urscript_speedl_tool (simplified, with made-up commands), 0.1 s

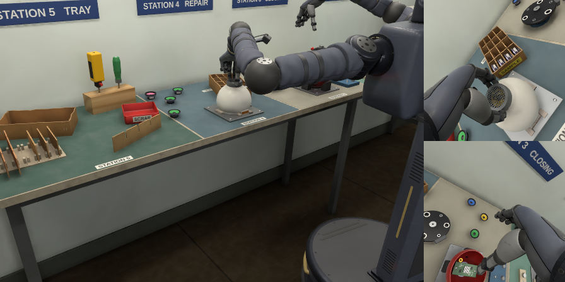R 419 245 1642, 0 100 0, -41 0 91, 96, tips 15 -12 123, 21 106 124, 4 106 125, -13 107 122, -28 104 102. L 88 397 1315, 0 100 0, 20 0 -98, 52, tips 14 -12 124, 24 -80 125, 6 -79 125, -9 -40 59, -21 -39 54. Base. Camera 522, 0 45 90, 100 -1 0

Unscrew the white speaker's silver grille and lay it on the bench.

right: speedl(in_tool([0.000, 0.000, 0.000, 0.00, 0.00, 0.00]), a=5)
right: rq_move(0)
right: set_thumb([0.000, 0.000, 0.000])
right: set_index([0.000, 0.000, 0.000])
right: set_middle([0.000, 0.000, 0.000])
right: set_ring([0.000, 0.000, 0.000])
right: set_little([0.000, 0.000, 0.000])
left: speedl(in_tool([0.000, 0.000, 0.000, 0.01, -0.03, -1.80]), a=5)
left: rq_move(154)
left: set_thumb([0.000, 0.000, 0.000])
left: set_index([0.000, 0.000, 0.000])
left: set_middle([0.000, 0.000, 0.000])
left: set_ring([0.000, 0.000, 0.000])
left: set_little([0.000, 0.000, 0.000])
set_base([0.000, 0.000, 0.00])
